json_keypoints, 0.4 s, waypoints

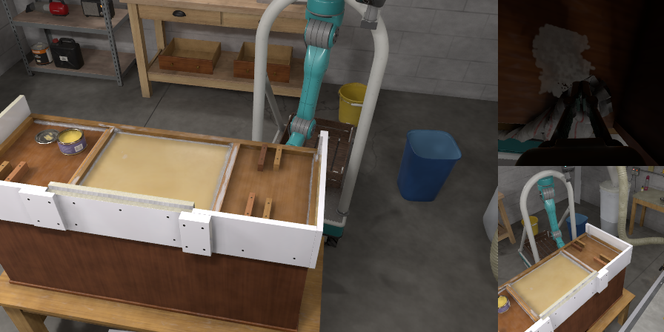R 853 -91 501, 41 -4 -91, 35 -92 20, 1. Camera 2028 218 2016, -72 -22 -66, -31 95 2
{"arm": {"points": [804.3, -86.7, 610.5, 849.3, -81.5, 498.9, 856.9, -101.1, 503.1]}}

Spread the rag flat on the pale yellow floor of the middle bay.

{"arm": {"points": [790.8, -55.1, 607.6, 835.7, -51.4, 495.9, 842.8, -69.7, 499.9]}}
